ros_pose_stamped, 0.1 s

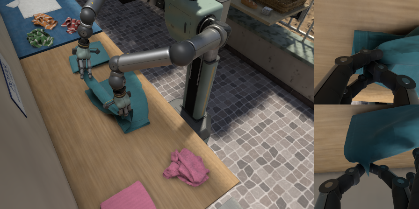R 700 -181 1052, 37 0 -93, 0 100 0, 1, tips 0 -11 145, 23 81 144, 0 8 146, -23 78 145. L 626 187 977, 0 1 -100, -1 -100 -1, 0, tips 0 8 141, 23 15 139, 0 -9 148, -23 14 139. Base. Camera 871 877 1898, -35 -53 -77, -83 56 -1
right_pose: {position: {x: 0.6998, y: -0.1814, z: 1.0516}, orientation: {x: 0.001, y: 0.982, z: 0.001, w: 0.188}}
right_gripper: {position: 0.0010}
right_thumb: {thumb_x: 0.0000, thumb_y: -0.0105, thumb_z: 0.1446}
right_index: {index_x: 0.0230, index_y: 0.0810, index_z: 0.1442}
right_middle: {middle_x: 0.0000, middle_y: 0.0082, middle_z: 0.1462}
right_ring: {ring_x: -0.0230, ring_y: 0.0775, ring_z: 0.1450}
left_pose: {position: {x: 0.6257, y: 0.1869, z: 0.9770}, orientation: {x: -1.000, y: 0.004, z: 0.001, w: 0.003}}
left_gripper: {position: 0.0000}
left_thumb: {thumb_x: 0.0000, thumb_y: 0.0077, thumb_z: 0.1409}
left_index: {index_x: 0.0230, index_y: 0.0154, index_z: 0.1385}
left_middle: {middle_x: 0.0000, middle_y: -0.0085, middle_z: 0.1483}
left_ring: {ring_x: -0.0230, ring_y: 0.0145, ring_z: 0.1389}
base: {forward: 0.0000, left: 0.0000, turn_left: 0.000}

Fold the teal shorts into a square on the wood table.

right_pose: {position: {x: 0.6959, y: -0.1814, z: 1.0517}, orientation: {x: 0.001, y: 0.982, z: 0.000, w: 0.189}}
right_gripper: {position: 0.0000}
right_thumb: {thumb_x: 0.0000, thumb_y: 0.0214, thumb_z: 0.1243}
right_index: {index_x: 0.0230, index_y: 0.0807, index_z: 0.1444}
right_middle: {middle_x: 0.0000, middle_y: -0.0361, middle_z: 0.1116}
right_ring: {ring_x: -0.0230, ring_y: 0.0771, ring_z: 0.1446}
left_pose: {position: {x: 0.6241, y: 0.1868, z: 0.9766}, orientation: {x: -1.000, y: 0.004, z: -0.002, w: 0.003}}
left_thumb: {thumb_x: 0.0000, thumb_y: -0.0115, thumb_z: 0.1280}
left_index: {index_x: 0.0230, index_y: 0.0155, index_z: 0.1378}
left_middle: {middle_x: 0.0000, middle_y: 0.0148, middle_z: 0.1369}
left_ring: {ring_x: -0.0230, ring_y: 0.0156, ring_z: 0.1381}
base: {forward: -0.0001, left: 0.0000, turn_left: 0.000}
